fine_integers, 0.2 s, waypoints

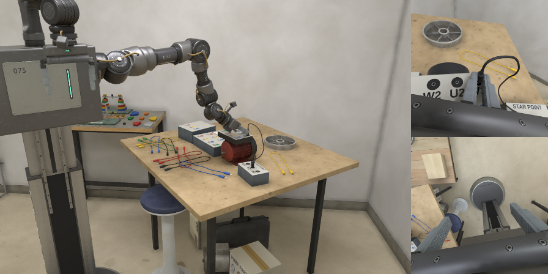R 312 51 524, 0 0 -100, 0 -100 0, 110. L 79 885 177, 22 80 -55, 96 -27 0, 10. Base. Camera 1322 -104 709, -81 49 -34, 52 86 0
31175,5064,52380,-31380,-16,-13,11000,7873,88509,17690,-18747,-14229,-10087,1010,0,0,0

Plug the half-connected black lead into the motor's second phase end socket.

31206,5405,52392,-31407,-15,-15,11000,7925,88523,17443,-19003,-14373,-9853,19,-2,0,-10
